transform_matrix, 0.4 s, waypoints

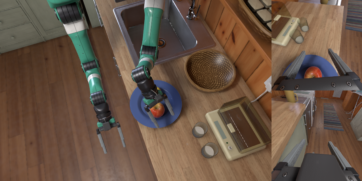R 535 -200 951, 84 0 -54, 0 -100 0, 80. L 504 56 1029, 62 22 -75, 34 -94 0, 80. Base. Camera 774 -112 1940, -44 9 -89, 31 95 -6
right matrix: 0.536 0.000 0.844 0.535 0.000 -1.000 0.000 -0.200 0.844 0.000 -0.536 0.951; gripper: 0.080
left matrix: 0.707 0.339 0.620 0.504 0.255 -0.941 0.223 0.056 0.659 0.001 -0.752 1.029; gripper: 0.080
base: 0.000 0.000 0.000

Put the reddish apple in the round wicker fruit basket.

left matrix: 0.706 0.339 0.622 0.504 0.256 -0.941 0.222 0.056 0.660 0.003 -0.751 1.029
base: -0.028 -0.004 0.000
